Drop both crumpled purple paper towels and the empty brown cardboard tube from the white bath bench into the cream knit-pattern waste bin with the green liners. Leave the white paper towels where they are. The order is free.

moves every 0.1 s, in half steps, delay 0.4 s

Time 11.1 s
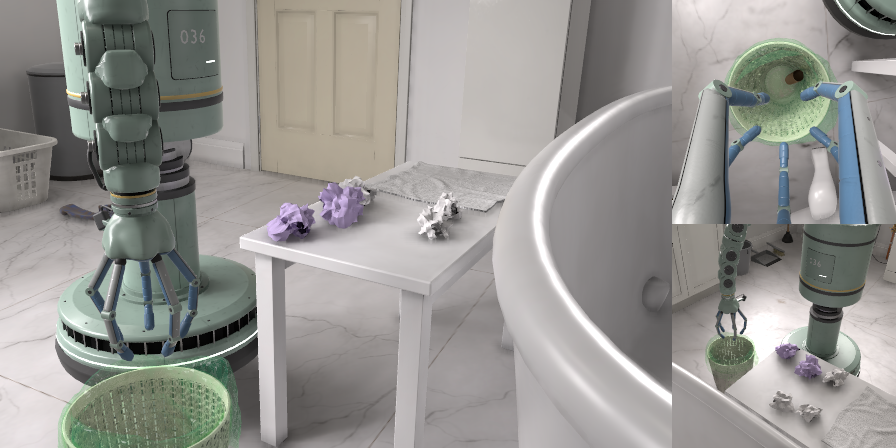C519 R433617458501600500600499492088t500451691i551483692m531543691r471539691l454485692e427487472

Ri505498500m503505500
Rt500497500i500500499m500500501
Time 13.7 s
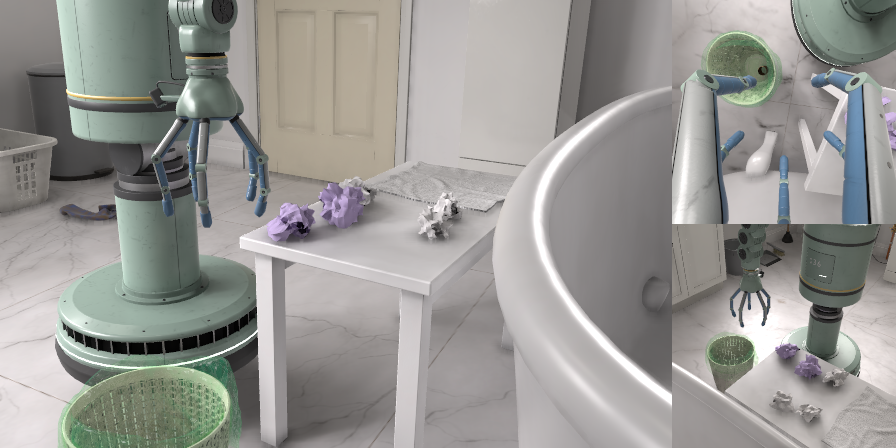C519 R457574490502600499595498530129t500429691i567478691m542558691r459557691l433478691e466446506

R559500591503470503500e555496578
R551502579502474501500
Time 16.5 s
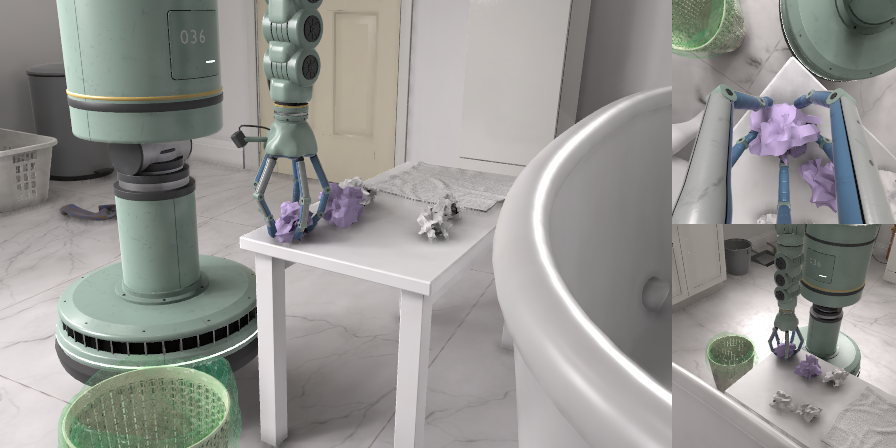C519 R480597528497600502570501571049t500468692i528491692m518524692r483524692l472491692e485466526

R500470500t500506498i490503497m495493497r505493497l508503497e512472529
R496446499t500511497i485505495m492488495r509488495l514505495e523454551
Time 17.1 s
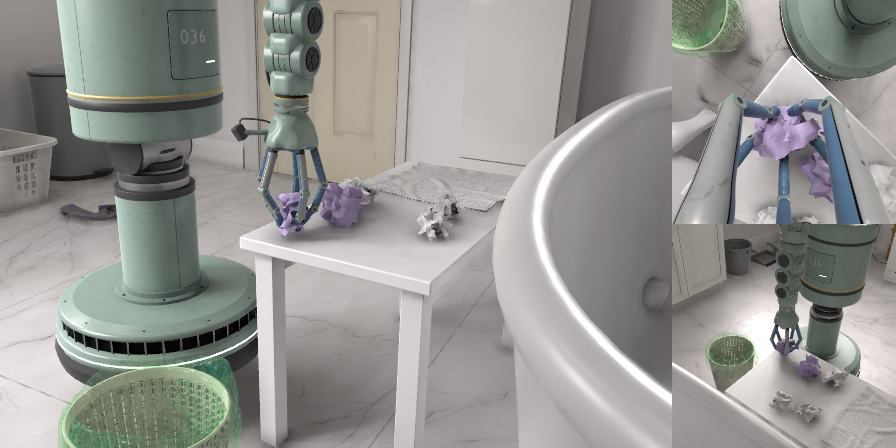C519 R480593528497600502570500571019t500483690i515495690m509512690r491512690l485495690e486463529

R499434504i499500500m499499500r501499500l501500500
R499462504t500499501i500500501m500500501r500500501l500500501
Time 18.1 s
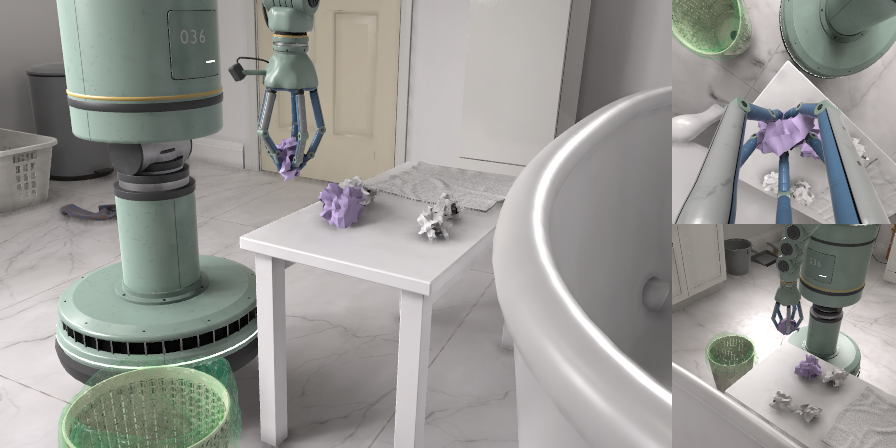C519 R480569528497600502570501571012t500487691i511497690m507510691r493509690l489496690e493443545

R442500414498530499500e457494393
R435500406498532499500e442498391
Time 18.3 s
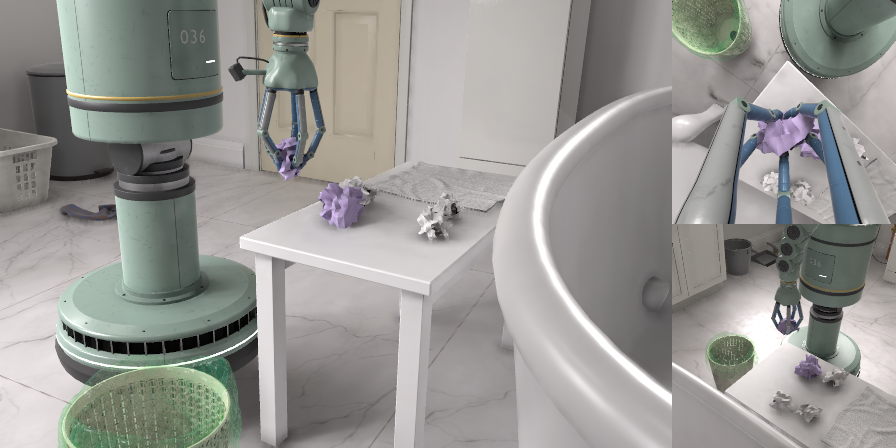C519 R479569526497600502572501570012t500487691i511497690m507510691r493509690l489496690e493443544

R435500406498532499500e434498392
R438504409498532499500e427496397
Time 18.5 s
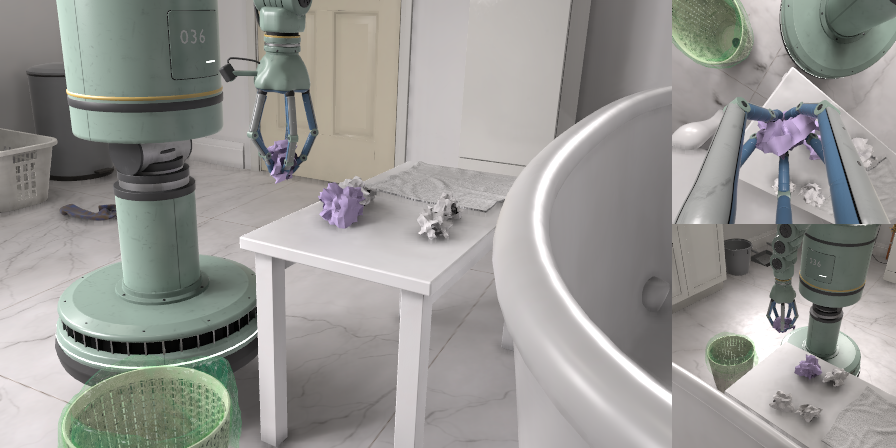C519 R475569519498600502578500563013t500487691i512496691m507510691r493510691l488496691e490442534

R441508409498534499500e420500396
R438512409498534499500e411502401
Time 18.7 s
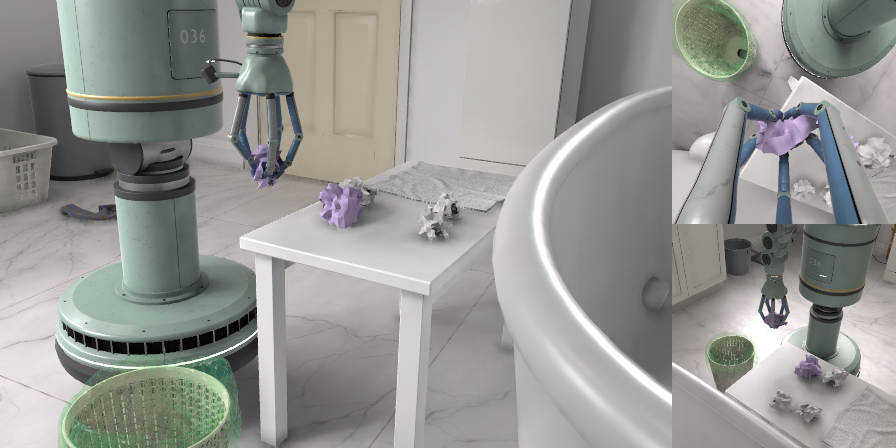C519 R470569512498600503583500556013t500487691i512496691m507510691r493510691l488496691e487442528

R440518410496532499500e408508404
R449522423496526499500e416516416
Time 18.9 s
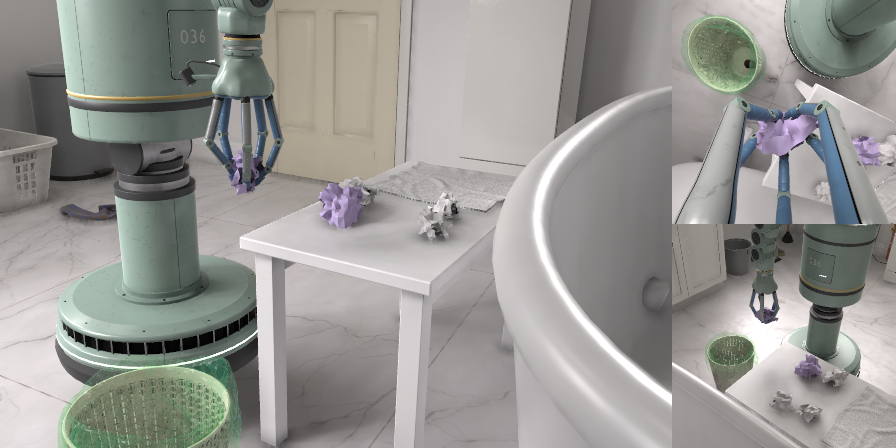C519 R461570500499600503590500544013t500487691i512496691m508510691r493510691l488496691e476442510

R459524437497522500500e429516432
R467522440497520500500e437518442
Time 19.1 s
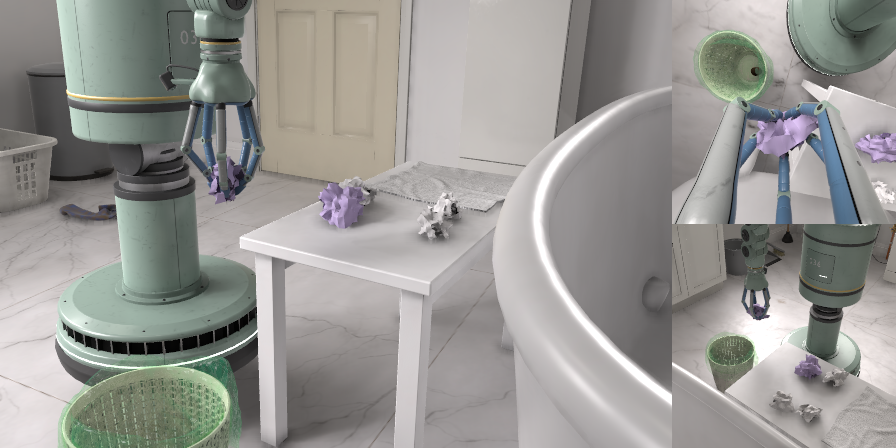C519 R454571490499600503595500532013t500487691i512496691m508510691r493510691l488496691e466442498

R467528440496520499500
R468536442496518499500
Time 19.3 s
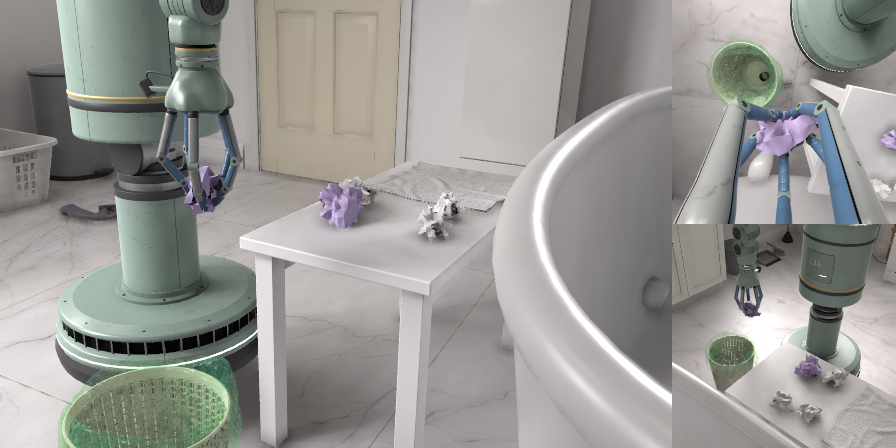C519 R448573483499600503597500522013t500487691i512496691m508510691r493510691l488496691e457443488

R470540443498518499500
R471548447498518499500
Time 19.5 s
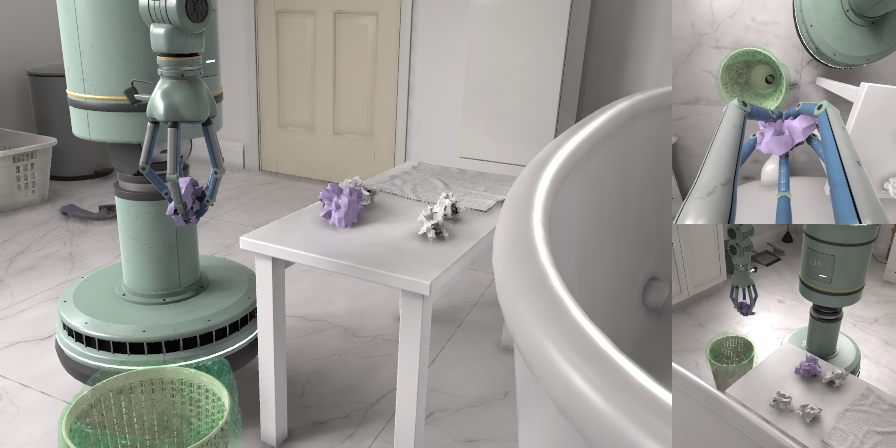C519 R446575478499600503599500517013t500487691i512496691m508510691r493510691l488496691e453444485

R471560447497518497500
R473570451497516497500
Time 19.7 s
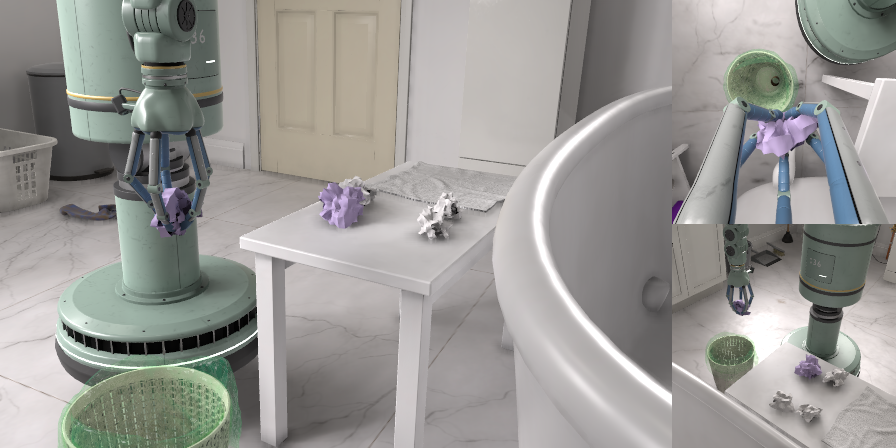C519 R441579471500600501600500508013t500487691i512496691m508510691r493510691l488496691e443448477

R474586460498514499500
R479596466497512500500
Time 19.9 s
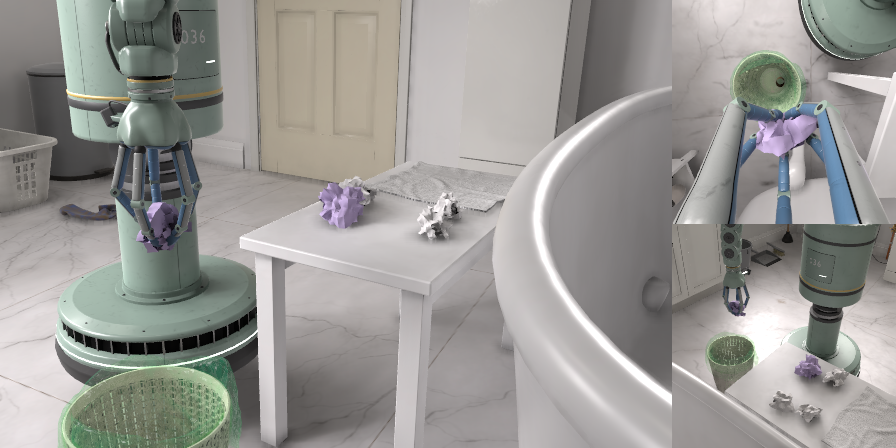C519 R438582467500600502600500503013t500487691i512496691m508510691r493510691l488496691e440450476

R485596477497510500500
R491584489
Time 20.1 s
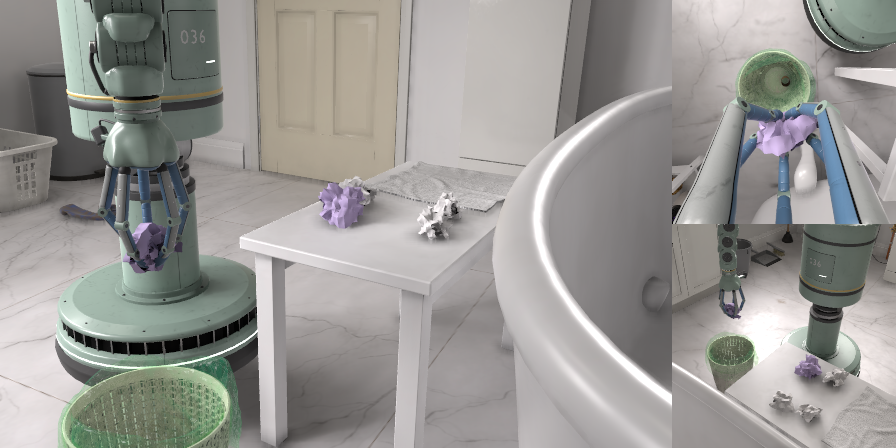C519 R434590460500600502600500496013t500487691i512496691m508510691r493510691l488496691e430460470

R494570498
R499552502494500500500
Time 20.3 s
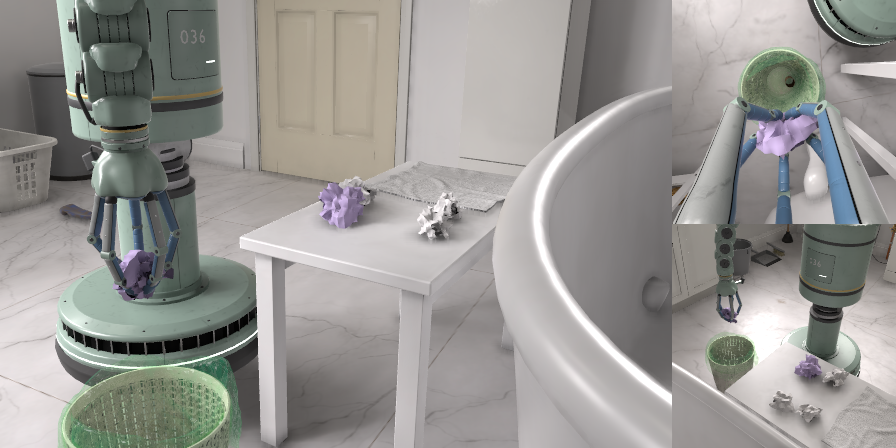C519 R432600456500600502600500491013t500487691i512496691m508510691r493510691l488496691e426471468

R502526501
hold
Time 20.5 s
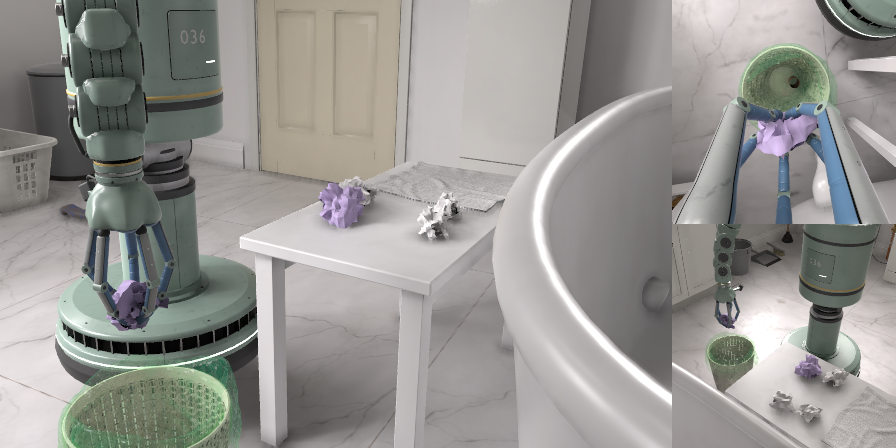C519 R430609454500600502599500488013t500487691i512496691m508510691r493510691l488496691e424480469

hold
hold
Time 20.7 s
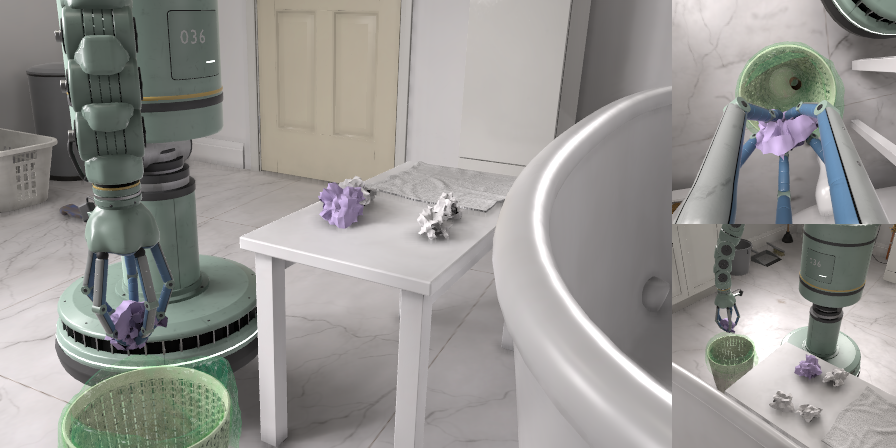C519 R429615454500600501599500488013t500487691i512496691m508510691r493510691l488496691e424487470

hold
hold
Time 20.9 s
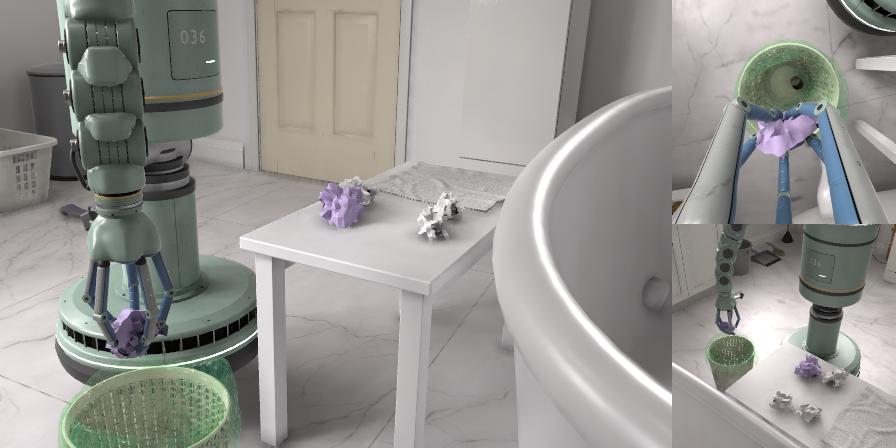C519 R430616454500600500599500488013t500487691i512496691m508510691r493510691l488496691e424487471

R500498500t500497501i502499500m501502500r499502500l498499500
R500496500t500479504i520494503m512517503r488516503l481494503
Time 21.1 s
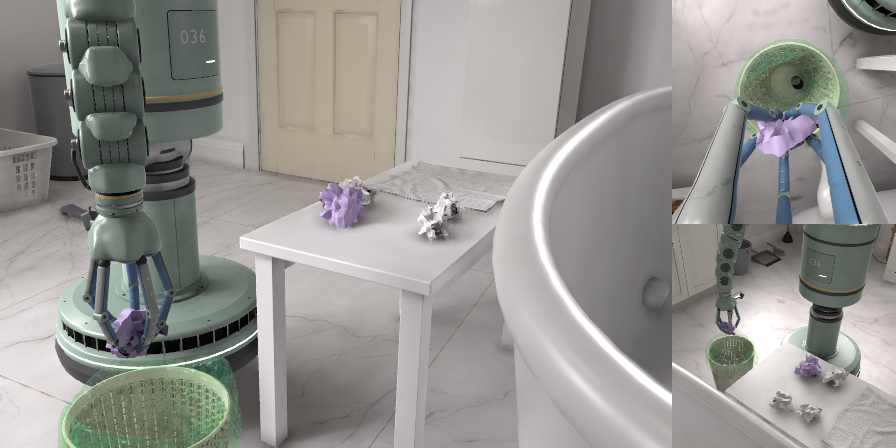C519 R430616454500600500599500488013t500487691i512496691m508510691r493510691l488496691e424487471

Rt500453503i545485503m528538503r472538503l455485503
Rt500447499i554483499m533545499r467546499l446483499
Rt500463497i538488497m523532497r476533497l462488497
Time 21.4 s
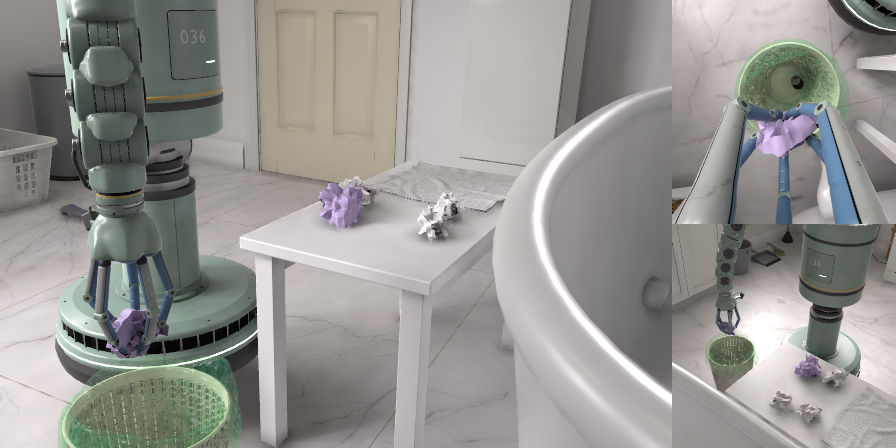C519 R430616454500600500599500488015t500486691i512496691m508511691r492511691l488496691e424487471

Rr489515497
Rt500496499
